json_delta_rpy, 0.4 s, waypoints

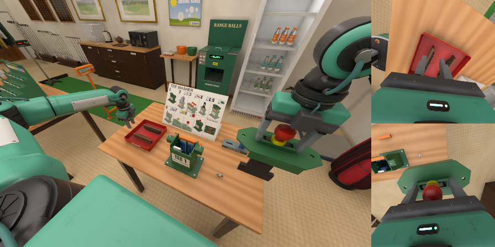R 420 -86 395, 0 0 -100, 1 -100 0, 80. L 492 591 123, 0 0 -100, 96 26 0, 34. Base. Head 26 42. Camera 130 39 642, 67 32 -67, 44 -90 0

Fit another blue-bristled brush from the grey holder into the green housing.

{"right": {"position": {"x": 0.3, "y": -0.2, "z": 1.3}, "rotation": {"roll": 0.1, "pitch": 0.0, "yaw": 0.0}, "grip": 0.63}, "left": {"position": {"x": 21.6, "y": -66.5, "z": 69.0}, "rotation": {"roll": 0.2, "pitch": 0.1, "yaw": 29.5}}, "base": {"forward": -0.1, "left": 0.0, "turn_left": 0.0}}
